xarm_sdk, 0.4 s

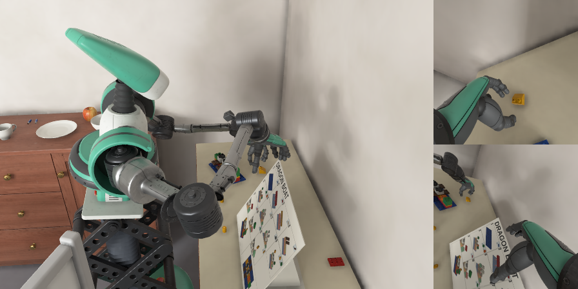R 482 -131 1043, 0 -1 -100, 83 56 0, 96, tips 15 -12 123, 21 106 124, 4 106 125, -13 107 122, -28 104 102. L 579 284 779, 1 -1 -100, -95 -32 0, 50, tips 15 -14 124, 24 -80 125, 6 -79 125, -10 -40 66, -21 -39 60. Base. Camera 151 -1099 1700, 15 85 -50, 98 -18 -2
right.set_servo_cartesian([481.8, -130.6, 1043.2, -179.9, 0.5, 123.8])
right.set_gripper_position(850)
right.move_thumb(15.0, -12.0, 123.1)
right.move_index(21.1, 105.6, 124.2)
right.move_middle(4.0, 106.3, 125.3)
right.move_ring(-12.5, 106.7, 121.6)
right.move_little(-28.1, 104.4, 102.2)
left.set_servo_cartesian([578.5, 284.3, 778.5, -179.8, -0.4, -71.2])
left.set_gripper_position(444)
left.move_thumb(14.6, -14.5, 124.2)
left.move_index(23.6, -79.8, 125.4)
left.move_middle(6.3, -79.3, 125.5)
left.move_ring(-9.9, -40.3, 66.1)
left.move_little(-21.1, -39.4, 59.6)
base.move(0.0, 0.0, 0.0)

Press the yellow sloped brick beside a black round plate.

right.set_servo_cartesian([481.7, -130.6, 1043.3, -179.9, 0.5, 123.8])
left.set_servo_cartesian([583.5, 281.7, 775.9, -179.9, -0.2, -54.3])
left.set_gripper_position(442)
left.move_thumb(14.6, -14.7, 124.2)
left.move_middle(6.3, -79.7, 125.5)
left.move_ring(-10.0, -40.5, 65.5)
left.move_little(-21.6, -39.6, 59.5)
base.move(-0.2, -0.1, 0.0)
